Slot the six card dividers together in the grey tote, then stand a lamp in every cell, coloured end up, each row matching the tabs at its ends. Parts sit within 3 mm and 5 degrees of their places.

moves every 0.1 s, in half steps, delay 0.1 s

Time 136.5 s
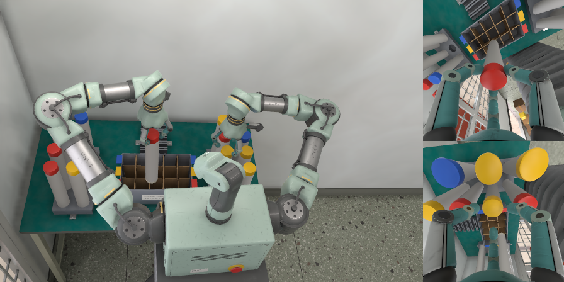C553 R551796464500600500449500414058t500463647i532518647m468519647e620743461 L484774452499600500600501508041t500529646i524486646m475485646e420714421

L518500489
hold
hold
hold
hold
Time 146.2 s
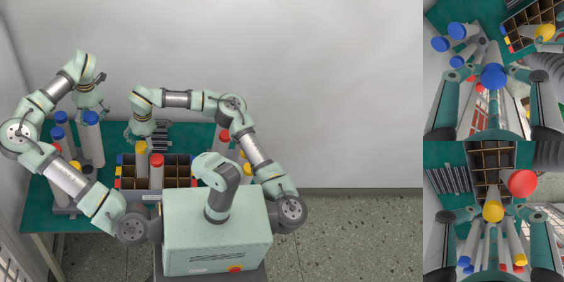C553 R474797463500600500451500413053t500466646i529518647m470518647e544742458 L433772468500600500600500508041t500529646i524486646m475485646e402720401

R642488504500456500500 L661500572
R667496503500448500500t500499500m499500500 L666502561
R681498502500444500500e670502535 L669502545
R683500500500442500500e675502521 L668502525
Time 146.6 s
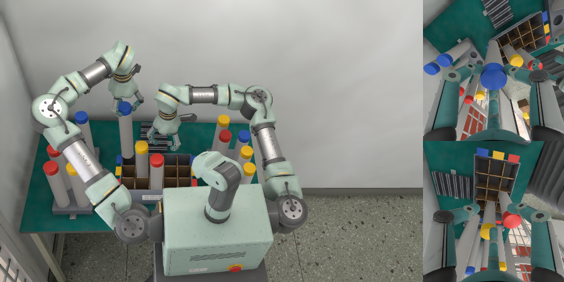C553 R497795464500600501475500403056t500464646i531519647m469518647e564738465 L460772480499600500600501508041t500529646i524486646m475485646e417717420

R683500500499442499500 L663504504
R681500502499442499500 L655504486
R683500503499442499500 L631504478
R681500502499442499500 L604502478
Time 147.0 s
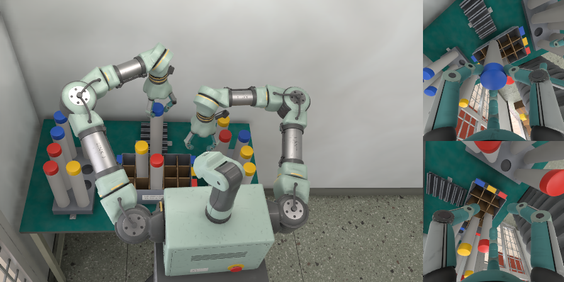C553 R528795465499600500509500400057t500464646i531519647m468518647e595738466 L487774481499600500600501508041t500529646i524486646m475485646e433716433

R676500502501444499500 L569502484m525517486
R666498501501448499500 L540500488
R637498500500456497500
R605498500499466499500 L504498496
